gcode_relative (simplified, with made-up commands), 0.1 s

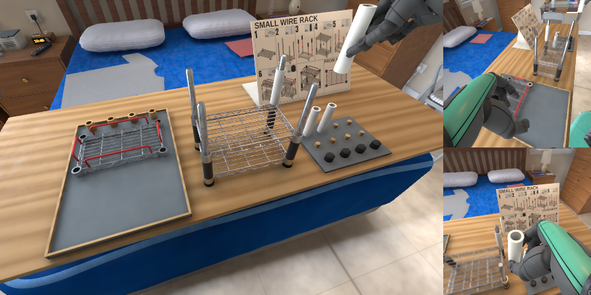R 543 -181 535, 9 55 -83, 99 -17 0, 10, tips 15 30 124, 15 65 125, 7 45 64, -10 42 57, -22 41 52. L 383 434 500, -20 -43 -88, -91 42 0, 27, tips 15 -17 124, 15 -76 125, 7 -44 74, -10 -40 66, -21 -40 59. Base. Head 6 39. Camera 145 8 681, 68 8 -73, 10 -100 -1

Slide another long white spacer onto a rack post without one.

T1 G91 G1 X1.5 Y7.3 Z-4.3 A0.0 B-0.5 C0.0 S0.0
T2 G91 G1 X0.0 Y0.0 Z0.0 A0.0 B0.0 C0.0 S27.6
